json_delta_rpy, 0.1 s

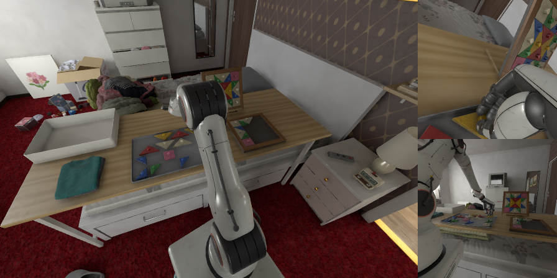R 735 -189 36, 2 -3 -100, 56 -83 4, 5, tips 21 52 176, 33 78 178, 9 79 178, -14 57 86, -30 57 78. Base. Camera 12 115 728, 60 -35 -72, -50 -86 0

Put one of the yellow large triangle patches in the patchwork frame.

{"arm": {"position": {"x": 0.0, "y": 0.7, "z": 0.6}, "grip": 0.00}}
